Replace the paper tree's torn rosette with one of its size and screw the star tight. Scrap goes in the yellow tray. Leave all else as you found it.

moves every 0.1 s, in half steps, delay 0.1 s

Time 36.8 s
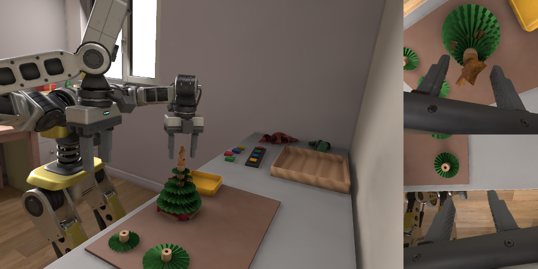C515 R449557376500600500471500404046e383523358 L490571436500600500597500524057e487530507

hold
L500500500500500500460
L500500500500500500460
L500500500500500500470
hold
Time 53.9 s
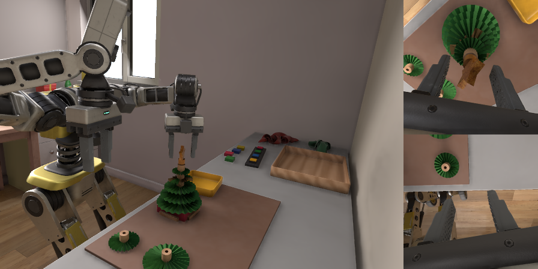C515 R449557376500600500471500404046e383523358 L490571436500600500598500521056e487530507

L500500500500500500464
hold
hold
hold
hold
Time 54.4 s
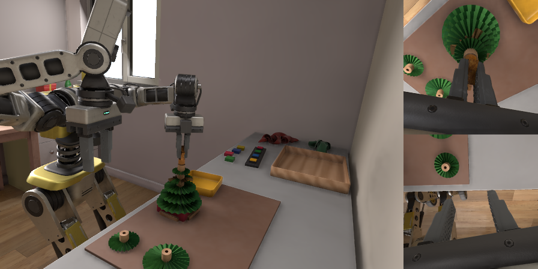C515 R449557376500600500471500404046e383523358 L490571436500600500598500521009e486530507

hold
L500500500500472500500
L500500500500442500500
L500500500500416500500e500494503
L500500500500398500500
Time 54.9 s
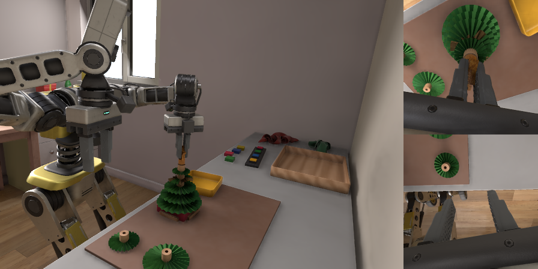C515 R449557376500600500471500404046e383523358 L490571436500600500588500547009e487530507

L500500500500390500500e499490498
L500500500500388500500
L500500500500388500500
L500500500500388500500e498492501
L500500500500388500500
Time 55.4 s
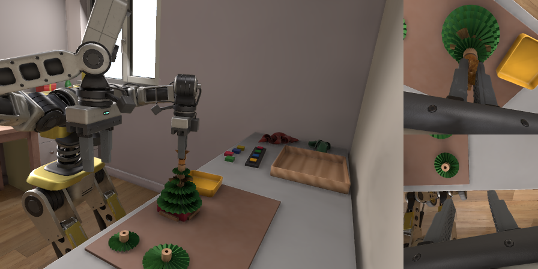C515 R449557376500600500471500404046e383523358 L490571436500600500506500600009e486529507

L500500500500388500500
L501500502500388500500e500492503
L500500500500388500500
L500500500500388500500
L500500500500388500500e497488500
